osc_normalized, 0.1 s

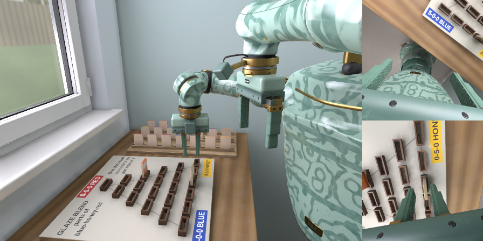R 389 -280 124, -1 -4 -100, -95 31 0, 28. L 329 -13 275, 0 0 -100, -7 -100 0, 110. Base. Camera 611 428 466, -25 -92 -31, -96 28 -4

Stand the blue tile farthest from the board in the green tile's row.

[-0.040, -0.146, 0.019, -0.018, 0.010, 0.117, 0.48, 0.000, 0.000, 0.000, 0.000, 0.000, 0.000, -1.00, 0.000, 0.000, 0.000]
